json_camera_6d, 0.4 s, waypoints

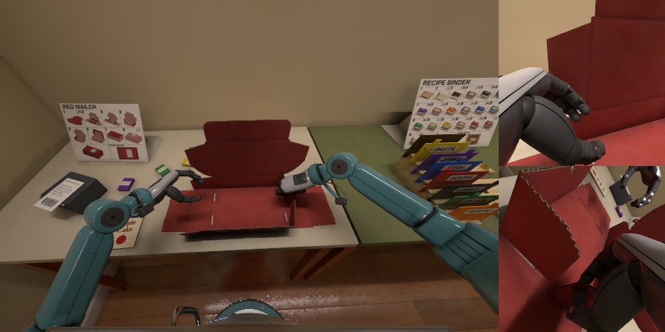R 129 102 621, -8 47 88, -100 -1 -9, 0, tips 17 37 106, 19 51 107, 6 46 61. L -159 73 539, 72 33 61, 3 87 -50, 39, tips 15 -20 124, 21 -74 125, 4 -75 125. Base. Head 0 48. Camera 566, 0 -67 -74
{"right": {"position": [0.129, 0.102, 0.621], "rotation": [0.034, 0.883, -0.468, -0.996, -0.008, -0.088], "gripper": 0.000, "thumb": [0.017, 0.037, 0.106], "index": [0.019, 0.051, 0.107], "middle": [0.006, 0.046, 0.061]}, "left": {"position": [-0.159, 0.073, 0.539], "rotation": [0.694, -0.377, -0.614, 0.030, 0.866, -0.499], "gripper": 0.039, "thumb": [0.015, -0.020, 0.124], "index": [0.021, -0.074, 0.125], "middle": [0.004, -0.075, 0.125]}, "base": [0.000, 0.000, 0.000], "head": [-0.001, 0.837]}

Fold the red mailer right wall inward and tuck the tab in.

{"right": {"position": [0.130, 0.104, 0.624], "rotation": [0.033, 0.879, -0.475, -0.996, -0.008, -0.085], "gripper": 0.000, "thumb": [0.021, 0.056, 0.095], "index": [0.024, 0.032, 0.090], "middle": [0.006, 0.045, 0.062]}, "left": {"position": [-0.189, 0.037, 0.581], "rotation": [0.538, -0.626, -0.564, 0.267, 0.762, -0.590], "gripper": 0.040, "thumb": [0.015, -0.019, 0.124], "index": [0.021, -0.074, 0.125], "middle": [0.004, -0.074, 0.125]}, "base": [0.000, 0.000, 0.000], "head": [-0.003, 0.839]}
